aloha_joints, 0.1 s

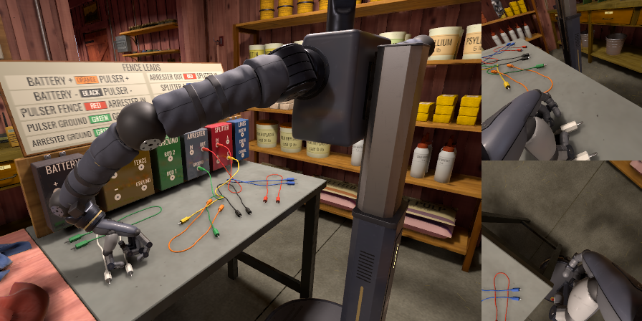R joints 59 121 -92 110 -55 59 -119, 236 -479 194, 8 87 -49, 11 -50 -86, 17, tips 18 24 106, 17 69 107, 7 44 74, -10 40 66, -22 39 60. L joints 61 61 -107 47 -52 91 56, 320 532 8, -40 12 -91, 30 96 0, 17, tips 17 -25 107, 17 -69 108, 7 -43 74, -10 -41 66, -21 -39 59. Torso joints 782. Base. Camera -267 778 471, 62 -72 -31, -76 -65 -2
[1.065, 1.069, -1.866, 0.827, -0.915, 1.589, 0.975, 0.17, 0.017, -0.025, 0.107, 0.017, -0.069, 0.108, 0.007, -0.043, 0.074, -0.010, -0.041, 0.066, -0.021, -0.039, 0.059, 1.030, 2.105, -1.600, 1.917, -0.962, 1.031, -2.070, 0.18, 0.018, 0.024, 0.106, 0.017, 0.069, 0.107, 0.007, 0.044, 0.074, -0.010, 0.040, 0.066, -0.022, 0.039, 0.060, 0.782, 0.000, 0.000, 0.000]

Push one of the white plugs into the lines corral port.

[1.039, 1.045, -1.863, 0.789, -0.903, 1.580, 0.959, 0.18, 0.017, -0.025, 0.107, 0.017, -0.069, 0.107, 0.007, -0.044, 0.074, -0.010, -0.041, 0.066, -0.021, -0.039, 0.059, 1.030, 2.104, -1.600, 1.916, -0.962, 1.031, -2.070, 0.18, 0.017, 0.024, 0.106, 0.017, 0.070, 0.107, 0.007, 0.044, 0.074, -0.010, 0.040, 0.066, -0.021, 0.039, 0.060, 0.782, 0.000, 0.000, 0.000]
